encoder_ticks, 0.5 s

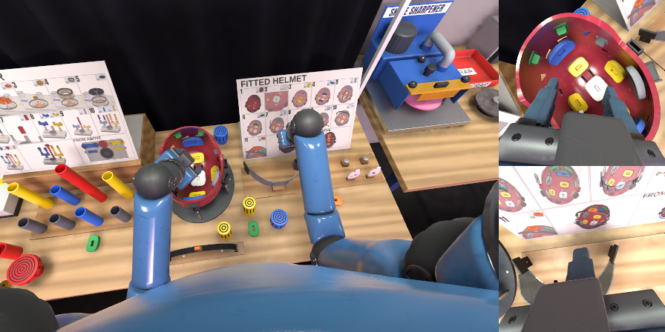R joints -2 6 114 0 -99 0, 526 -200 131, 34 1 -94, 3 -100 0, 0. L joints -14 -9 135 0 -86 -43, 471 117 194, 62 -16 -77, -69 -58 -43, 65. Torso joints 689. Base. Head -8 61. Camera 95 -9 817, 48 -7 -88, -14 -99 0
2023,2117,3339,2044,916,2048,0,1886,1949,3581,2047,1067,1562,65,689,0,0,2048,1956,2745

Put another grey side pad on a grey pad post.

2023,2121,3346,2044,906,2048,0,1887,1953,3588,2047,1055,1562,65,677,0,0,2048,1957,2744
